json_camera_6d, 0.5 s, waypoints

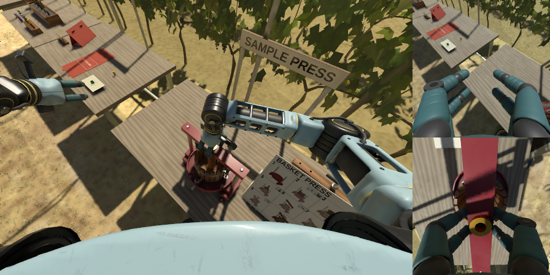R 23 40 607, -1 52 86, -68 63 -38, 33, tips 18 -26 130, 19 24 131, -19 24 131, -19 -26 131. L -420 -147 491, -4 -32 95, 100 -4 3, 40, tips 19 28 131, 19 -28 131, -19 -28 131, -19 28 131. Base. Camera 824, 0 -52 -86
{"right": {"position": [0.023, 0.040, 0.607], "rotation": [0.736, 0.582, -0.347, -0.677, 0.627, -0.385], "gripper": 0.033, "thumb": [0.018, -0.026, 0.130], "index": [0.019, 0.024, 0.131], "middle": [-0.019, 0.024, 0.131], "ring": [-0.019, -0.026, 0.131]}, "left": {"position": [-0.420, -0.147, 0.491], "rotation": [-0.029, -0.946, -0.322, 0.999, -0.041, 0.030], "gripper": 0.040, "thumb": [0.019, 0.028, 0.131], "index": [0.019, -0.028, 0.131], "middle": [-0.019, -0.028, 0.131], "ring": [-0.019, 0.028, 0.131]}, "base": [0.000, 0.000, 0.000]}

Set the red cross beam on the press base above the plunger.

{"right": {"position": [0.023, 0.044, 0.612], "rotation": [0.742, 0.574, -0.347, -0.671, 0.636, -0.381], "gripper": 0.038, "thumb": [0.018, -0.029, 0.130], "index": [0.019, 0.027, 0.131], "middle": [-0.019, 0.027, 0.131], "ring": [-0.019, -0.029, 0.131]}, "left": {"position": [-0.419, -0.147, 0.491], "rotation": [-0.027, -0.946, -0.324, 0.999, -0.036, 0.022], "gripper": 0.039, "thumb": [0.019, 0.027, 0.131], "index": [0.019, -0.027, 0.131], "middle": [-0.019, -0.028, 0.131], "ring": [-0.019, 0.028, 0.131]}, "base": [0.000, 0.000, 0.000]}
